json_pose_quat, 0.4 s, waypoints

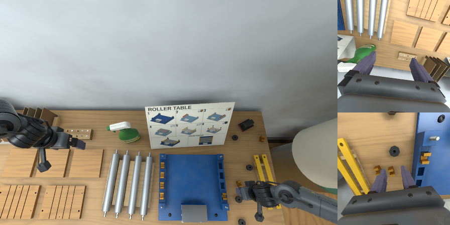R 155 -363 76, 0 0 -100, -12 99 0, 40. L 329 390 312, 0 0 -100, 0 100 0, 94. Base. Head 0 69. Camera 216 0 964, 36 0 -93, 0 -100 0
{"right": {"position": [0.155, -0.363, 0.076], "rotation": [0.000, -0.060, 0.998, 0.000], "gripper": 0.040}, "left": {"position": [0.329, 0.390, 0.312], "rotation": [0.002, 0.002, -1.000, -0.001], "gripper": 0.094}, "base": [0.000, 0.000, 0.000], "head": [0.001, 1.198]}

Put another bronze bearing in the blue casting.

{"right": {"position": [0.174, -0.424, 0.061], "rotation": [0.000, -0.104, 0.995, 0.001]}}
